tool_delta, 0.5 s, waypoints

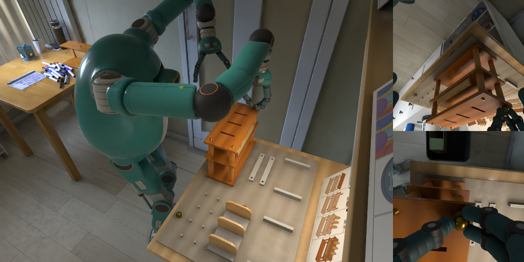R 186 544 754, 2 100 0, 94 -2 -33, 8, tips 0 -13 144, 12 12 146, -12 12 146. L 44 503 900, 10 87 -49, 99 -3 16, 126, tips 0 75 145, 12 -74 147, -12 -74 147. Base. Camera 753, -3 66 75, 100 5 0

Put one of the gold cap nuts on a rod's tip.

R502501501501498638492t500510496i500491496m500491497 L500500500500500500500 B500500500
